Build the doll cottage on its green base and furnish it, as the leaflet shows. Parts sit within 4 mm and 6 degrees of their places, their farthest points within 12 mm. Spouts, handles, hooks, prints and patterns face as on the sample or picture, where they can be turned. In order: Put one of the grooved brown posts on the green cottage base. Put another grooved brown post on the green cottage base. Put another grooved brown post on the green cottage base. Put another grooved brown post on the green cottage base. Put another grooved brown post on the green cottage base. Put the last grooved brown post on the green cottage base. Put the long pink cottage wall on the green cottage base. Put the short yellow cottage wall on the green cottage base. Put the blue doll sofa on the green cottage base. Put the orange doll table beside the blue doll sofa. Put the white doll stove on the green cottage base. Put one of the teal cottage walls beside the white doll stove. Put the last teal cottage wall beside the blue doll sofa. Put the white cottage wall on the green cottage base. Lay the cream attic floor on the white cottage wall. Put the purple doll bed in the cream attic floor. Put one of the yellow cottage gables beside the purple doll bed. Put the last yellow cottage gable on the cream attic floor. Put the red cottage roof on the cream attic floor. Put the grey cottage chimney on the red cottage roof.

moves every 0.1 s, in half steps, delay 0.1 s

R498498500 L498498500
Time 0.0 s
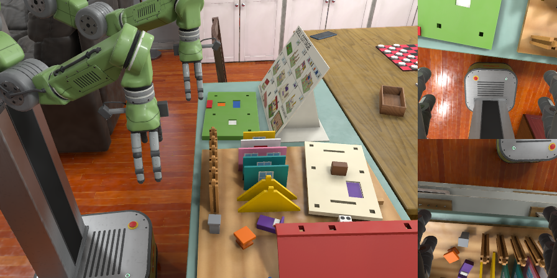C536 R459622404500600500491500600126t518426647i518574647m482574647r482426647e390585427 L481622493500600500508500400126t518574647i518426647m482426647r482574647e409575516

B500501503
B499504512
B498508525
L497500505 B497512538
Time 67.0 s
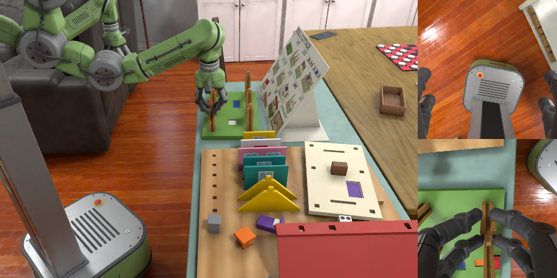C536 R494643494500599513400499507013t518485647i518514646m482516646r482485646e420600479 L398642590500600500581500441126t518574647i518426647m482426647r482574647e335599551

Rt500499500i500501500m500500501r500499500
R500490500t500501500m500499500r500501500
R500480498
R499470496500502498500
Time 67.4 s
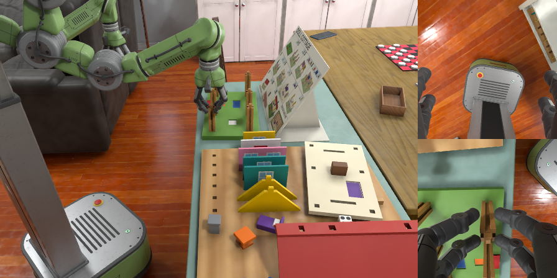C536 R494641494500599513400499507015t518484647i518516647m482516647r482484646e420599479 L398642590500600500581500441126t518574647i518426647m482426647r482574647e335599551

R499466494500506500500
R505474485498514500500
R513488471498524500500
R522496455496538501500
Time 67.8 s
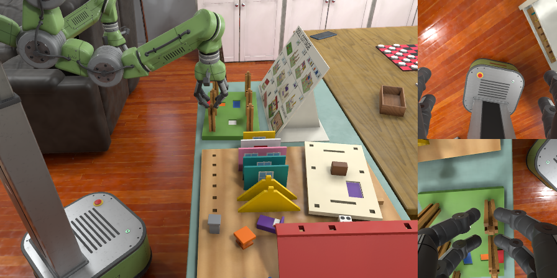C536 R496636490501599512402499518015t518485647i518515647m482516647r482484646e422597478 L398642590500600500581500441126t518574647i518426647m482426647r482574647e335599551

R528500442496550501500
R531500435496556501500
R532498431494558501500
R534496431494560503500
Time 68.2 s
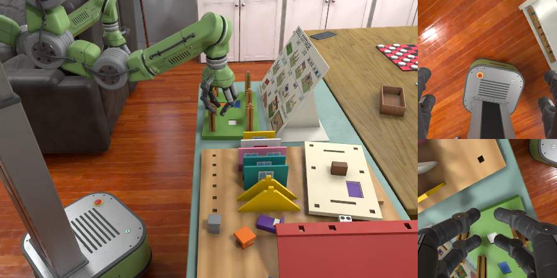C536 R503636476504600508417499555014t518485647i518515647m482516647r482484646e427598475 L398642590500600500581500441126t518574647i518426647m482426647r482574647e335599551

R535498433494560503500
R534498431494560503500
R532498431496558503500
R532498431496560503500
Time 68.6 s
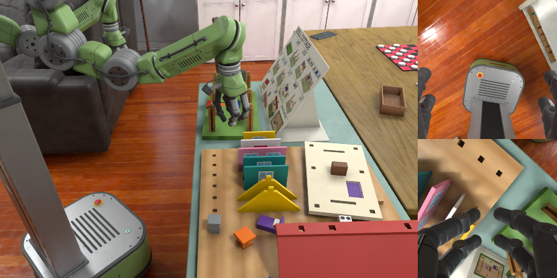C536 R511636461503600503450499586014t518485647i518515647m482516647r482484646e437597470 L398642590500600500581500441126t518574647i518426647m482426647r482574647e335599551

R532498431496560503500
R531502435496554503500
R528508442498550502500
R521524458498538502500
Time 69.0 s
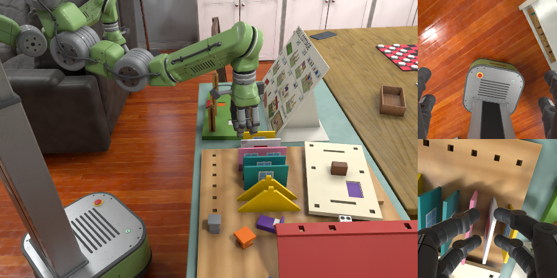C536 R519638447501600501490499599014t518485647i518515647m482516647r482484646e446595464 L398642590500600500581500441126t518574647i518426647m482426647r482574647e335599551

R513534471498526500500
R505530485500514500500
R501516496
R498506500
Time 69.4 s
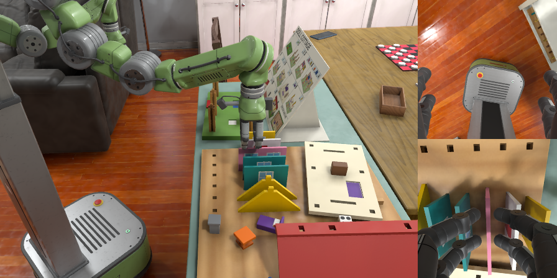C536 R521644443499600501502499600014t518485647i518515647m482516647r482484646e448597462 L399642590500600500581500441126t518574647i518426647m482426647r482574647e335599551

hold
hold
hold
R496504501498500498500
R496510503
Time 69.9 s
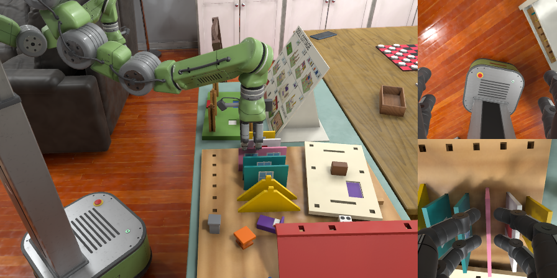C536 R521644443500600500502500600014t518485647i518515647m482516647r482484646e448597463 L398642590500600500581500441126t518574647i518426647m482426647r482574647e335599551

R496514503
R498516500
R498514500
R496508501
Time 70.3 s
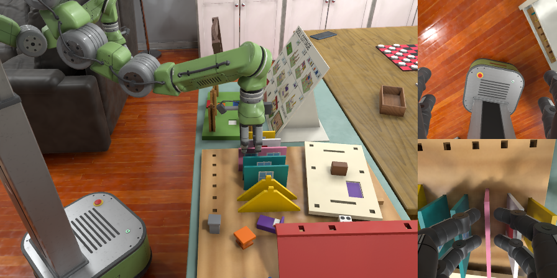C536 R521648443500600500502500600014t518485647i518515647m482516647r482485646e447599463 L398642590500600500581500441126t518574647i518426647m482426647r482574647e335599551

hold
R498500500
hold
hold
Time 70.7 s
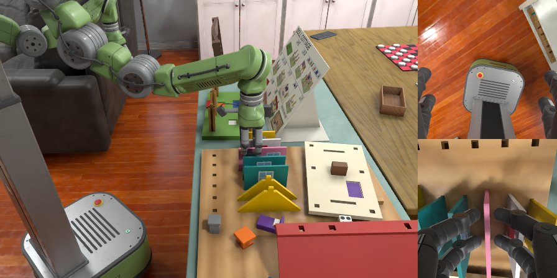C536 R521649443500600499502501600014t518485647i518515647m482516647r482485646e447599463 L398642590500600500581500441126t518574647i518426647m482426647r482574647e335599551

Rt500503500i500497500m500497500r500502500
Rt500506500i500495500m500495500r500504500
Ri500495500m500495500r500504500
Rt500506500i500495500m500495500r500504500
Rt500506500i500495500m500495500r500504500
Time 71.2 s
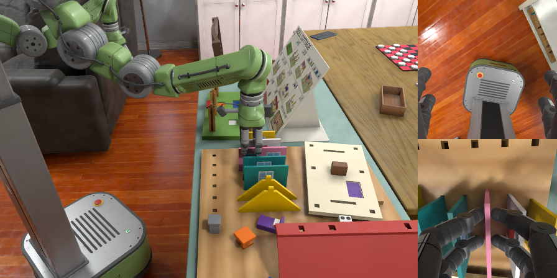C536 R521649443500600499502501600004t518490647i518511647m482511647r482488646e447599463 L398642590500600500581500441126t518574647i518426647m482426647r482574647e335599551

Rt500501500i500499500m500495500r500504500
Rt500500499m500500499r500505500
Rt500504499i500497499m500497499r500501500
Rt500511496i500488495m500488495r500509496
Rt500516493i500479490m500479490r500518491
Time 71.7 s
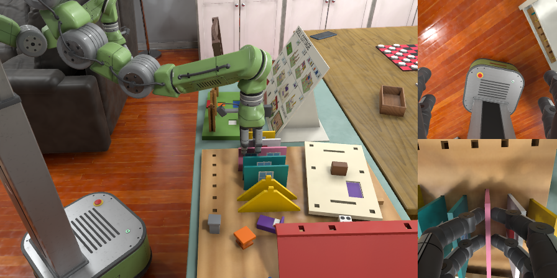C536 R521649443500600499502501600001t518492647i518510647m482509647r482492647e447599463 L398642590500600500581500441126t518574647i518426647m482426647r482574647e335599551

Rt500520490i500473486m500473486r500524487
Ri500474486m500474486r500523487
Rt500519490m500475486
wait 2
R496492499
R496482499
R498460500
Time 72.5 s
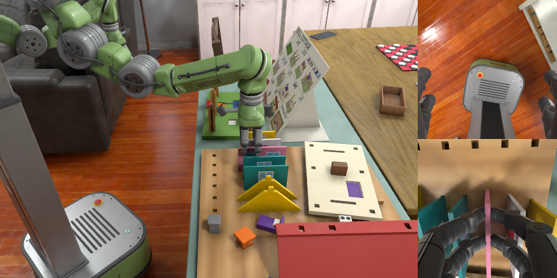C536 R521648443500600500502500600000t518493647i518509647m482509647r482492646e447599463 L399642590500600500581500441126t518574647i518426647m482426647r482574647e335599551

R498440500
R496422503
R495412505500498500500
R494408521500490500500
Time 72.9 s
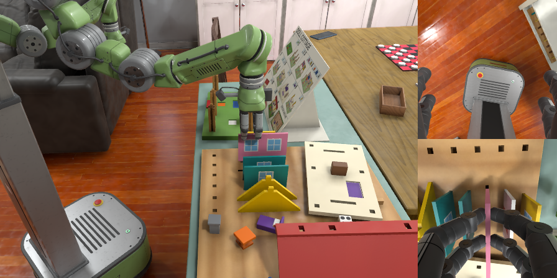C536 R521632444501600499502501600000t518493647i518509647m482508647r482492646e449592463 L398642590500600500581500441126t518574647i518426647m482426647r482574647e335599551

R491412542500480502500
R488428571500466502500
R487446598500454502500
R489468618500446502500
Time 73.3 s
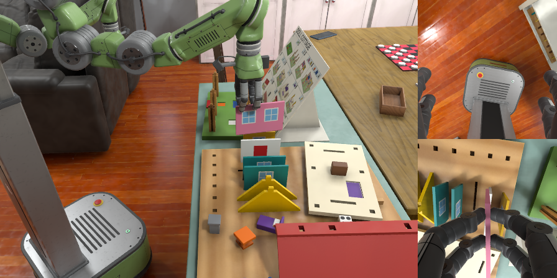C536 R519617458500600499478501598000t518493647i518509647m482508647r482492646e447582469 L398642590500600500581500441126t518574647i518426647m482426647r482574647e335599551

R492486627500440500500
R499496628502438500500
R503498630502438502500
R509496628500436502500
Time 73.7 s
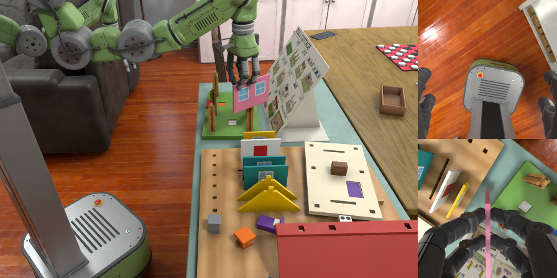C536 R519615486500600499437500577000t518493647i518509647m482508647r482492646e447579481 L398642590500600500581500441126t518574647i518426647m482426647r482574647e335599551

R515498627500438500500
R521498628502438498500
R525496626502438500500
R527496617502444500500
